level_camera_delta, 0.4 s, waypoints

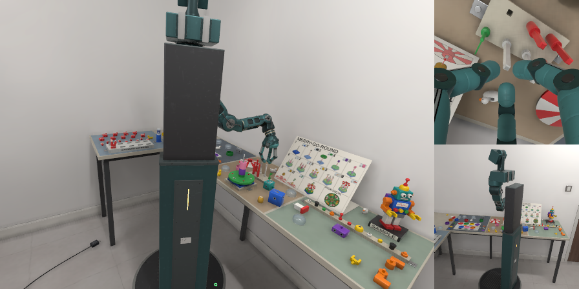R 346 471 1188, 0 100 0, -57 0 82, 17, tips 0 -17 152, 14 8 152, -15 9 153. Base. Camera 1391, 3 32 95, 100 -9 0

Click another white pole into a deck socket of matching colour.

R500528501500501500501t500501501i499500500m501499500 B500500500
